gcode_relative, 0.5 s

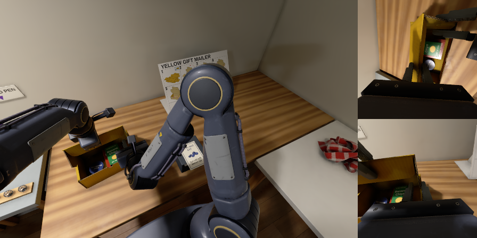R 459 -2 115, 93 8 -36, 8 -100 -2, 20. L 478 105 164, 36 4 -93, -93 -11 -36, 21. Base. Camera 45 -34 634, 62 -29 -73, -43 -90 0

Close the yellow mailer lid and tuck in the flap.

T1 G91 G1 X-31.7 Y-47.9 Z14.7 A1.4 B-11.6 C-0.5 S20.2
T2 G91 G1 X-13.0 Y-1.2 Z-14.9 A0.4 B-3.9 C-0.3 S30.9
